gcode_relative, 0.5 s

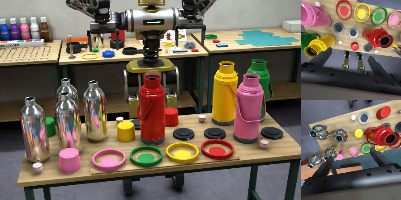R 490 -290 481, 0 0 -100, 0 100 0, 110. L 490 110 481, 0 0 -100, -8 -100 0, 110. Base. Camera 2176 -327 973, -90 13 -41, 15 99 -1

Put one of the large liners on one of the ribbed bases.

T1 G91 G1 X-16.0 Y-32.1 Z-69.0 A0.0 B0.0 C0.0 S84.0
